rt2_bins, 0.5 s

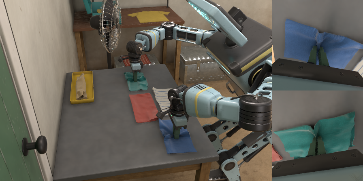R 576 -297 774, -1 0 -100, 0 -100 0, 3. L 483 229 774, 1 1 -100, 1 -100 -1, 9. Base. Camera 789 1066 1554, -13 -84 -53, -99 17 -2

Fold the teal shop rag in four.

0 128 129 143 128 129 128 246 128 128 144 127 128 128 240 128 128 128
